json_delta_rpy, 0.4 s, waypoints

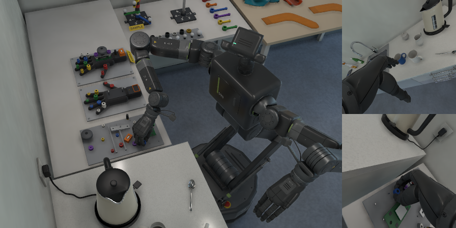R 468 -104 873, 7 2 -100, 96 28 7, 12, tips 15 32 124, 24 59 126, 6 59 125, -10 41 65, -21 39 59. L 352 504 1200, 0 0 -100, -100 0 0, 96, tips 15 12 123, 21 -106 124, 4 -106 125, -13 -107 122, -28 -104 102. Base. Camera 914 705 2250, -37 -50 -78, -83 55 4

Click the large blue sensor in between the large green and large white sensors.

{"right": {"position": {"x": 0.2, "y": -0.1, "z": 7.1}, "rotation": {"roll": -0.1, "pitch": 0.0, "yaw": 0.5}, "grip": 0.00, "thumb": {"thumb_x": 1.9, "thumb_y": 15.4, "thumb_z": -5.3}, "index": {"index_x": -1.3, "index_y": -9.1, "index_z": -3.0}, "middle": {"middle_x": -0.3, "middle_y": -7.1, "middle_z": -3.2}, "ring": {"ring_x": 0.1, "ring_y": 0.0, "ring_z": -5.2}, "little": {"little_x": 1.0, "little_y": 0.0, "little_z": -3.0}}, "left": {"position": {"x": 0.0, "y": -0.2, "z": 0.1}, "rotation": {"roll": 0.0, "pitch": -0.1, "yaw": 0.0}}}
